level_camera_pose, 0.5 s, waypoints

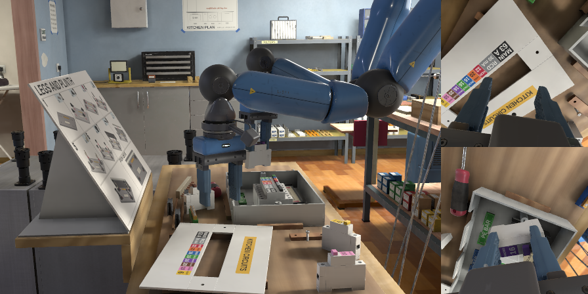R 95 272 1320, -4 100 0, 82 3 56, 41. L -5 299 954, 0 100 0, 86 0 51, 59. Base. Camera 414, 0 20 98, 100 1 0
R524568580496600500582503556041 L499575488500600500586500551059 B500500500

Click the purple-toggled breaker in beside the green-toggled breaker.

R528574561500600500600500505031
